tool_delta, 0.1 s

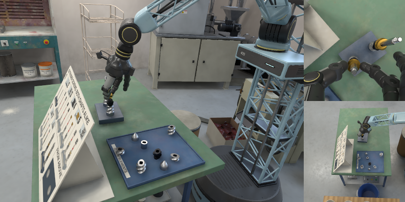R -154 394 824, -30 95 11, 31 -1 95, 25, tips 0 -26 176, 30 95 176, 0 22 178, -30 95 177. Camera 532, 3 46 89, 100 -6 0

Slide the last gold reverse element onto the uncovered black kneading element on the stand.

R496500509500500500485t500513496i500500500m500483494r500500500
